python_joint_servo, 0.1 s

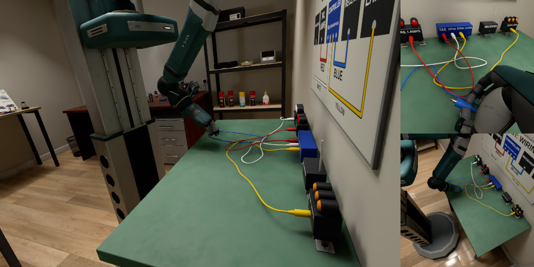R joints -10 92 129 -80 52, 325 82 43, 14 50 -85, 86 -49 -15, 0, tips 18 37 106, 19 58 107, 7 45 62. Torso joints 936. Base. Camera 716 -506 298, -58 75 -33, 81 57 -12
arm.servo_j([-0.169, 1.597, 2.260, -1.402, 0.906])
arm.gripper.move(0.000)
arm.move_thumb(0.018, 0.037, 0.106)
arm.move_index(0.019, 0.058, 0.107)
arm.move_middle(0.007, 0.045, 0.062)
torso.move(0.936)
base.move(0.000, 0.000, 0.000)

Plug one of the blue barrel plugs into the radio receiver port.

arm.servo_j([0.002, 1.498, 2.271, -1.246, 0.956])
arm.move_thumb(0.020, 0.052, 0.097)
arm.move_index(0.022, 0.045, 0.099)
arm.move_middle(0.007, 0.045, 0.063)
